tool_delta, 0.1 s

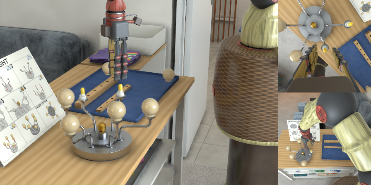R -75 502 1484, 0 100 -1, -51 0 86, 45. Base. Camera 1602, 0 36 93, 100 0 0

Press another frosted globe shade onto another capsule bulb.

R497502497500500500500 B500500500
